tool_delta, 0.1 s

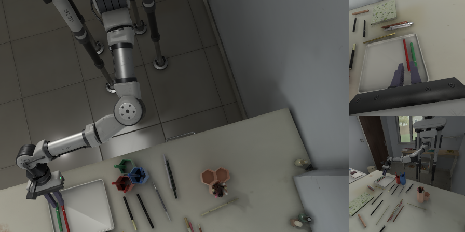R -431 1205 -83, 22 69 -69, -95 0 -30, 16. Camera 1258, -1 98 19, 100 1 0

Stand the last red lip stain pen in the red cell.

R492499515500500500500
